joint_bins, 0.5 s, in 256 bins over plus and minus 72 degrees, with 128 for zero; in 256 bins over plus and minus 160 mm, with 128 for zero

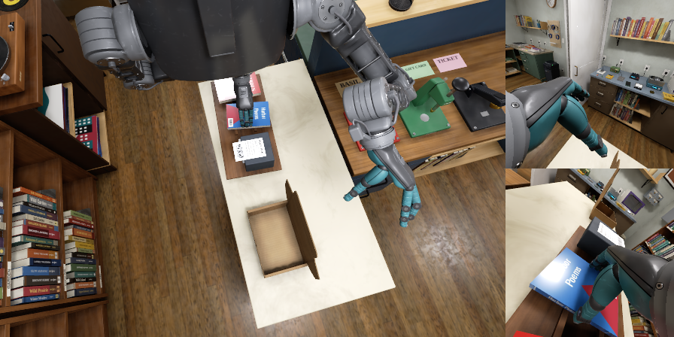R joints -27 12 -91 99 -64 -92 96, -24 66 45, 1 -1 -100, 100 -8 2, 96, tips 14 -10 123, 21 101 126, 4 103 125, -12 104 122. L joints 27 41 -14 140 18 -105 96, 505 255 471, 54 -34 -77, -61 -79 -8, 96, tips 15 12 123, 21 -106 124, 4 -106 125, -13 -107 122. Torso joints 638. Camera 583 -8 1065, -34 4 -94, 18 98 -2

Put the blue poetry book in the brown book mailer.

130 127 126 123 127 129 133 255 129 121 127 129 129 128 128 130 127 128 130 127 128 128 128 128 128 128 128 255 128 128 128 128 128 128 128 128 128 128 128 128 128
